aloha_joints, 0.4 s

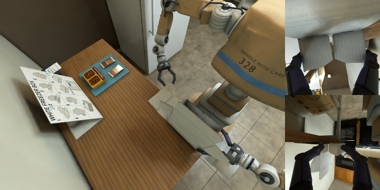R joints 82 91 -143 106 14 40 -45, 271 -338 833, 42 82 -40, -89 45 0, 45, tips 0 -31 146, 0 31 147. L joints 61 41 -86 94 -24 22 -47, 391 34 871, 3 -92 -39, 99 -2 11, 126, tips 0 89 137, 0 -83 140. Torso joints 468. Base. Camera 667 -76 1574, -25 -38 -89, -73 67 -8
[1.072, 0.709, -1.505, 1.648, -0.414, 0.380, -0.814, 1.00, 0.000, 0.089, 0.137, 0.000, -0.083, 0.140, 1.423, 1.580, -2.501, 1.844, 0.253, 0.702, -0.792, 0.35, 0.000, -0.031, 0.146, 0.000, 0.031, 0.147, 0.468, 0.000, 0.000, 0.000]

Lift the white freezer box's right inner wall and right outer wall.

[1.071, 0.710, -1.504, 1.652, -0.411, 0.378, -0.817, 1.00, 0.000, 0.084, 0.139, 0.000, -0.076, 0.143, 0.934, 1.443, -2.233, 1.791, 0.581, 0.585, -0.700, 0.35, 0.000, -0.031, 0.146, 0.000, 0.031, 0.147, 0.467, 0.000, 0.000, 0.000]
